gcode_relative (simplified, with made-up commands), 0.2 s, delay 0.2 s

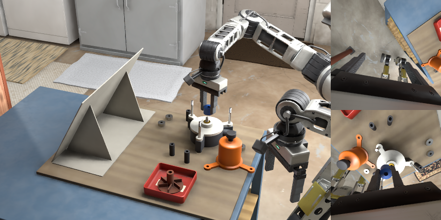R 420 -276 154, 0 0 -100, 50 -87 0, 29. L 433 212 234, 0 0 -100, 0 -100 0, 110. Base. Camera 949 947 963, -25 -81 -52, -95 30 -1

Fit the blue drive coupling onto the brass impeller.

T1 G91 G1 X-0.1 Y-1.8 Z-5.6 A0.2 B0.0 C0.2 S0.0
